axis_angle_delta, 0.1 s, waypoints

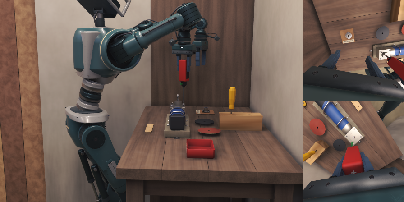R 418 -101 266, 0 0 -100, -51 86 0, 42. L 582 3 279, 0 -1 -100, -78 -62 0, 78. Base. Camera -495 -1704 448, 41 89 -18, 91 -42 0

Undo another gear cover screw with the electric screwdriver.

right position: 0.0 0.0 -0.8; rotation: 0.69 -0.30 0.66 0.3; gripper: 3.2
left position: 0.0 0.0 -0.1
base: 0.0 0.0 0.0
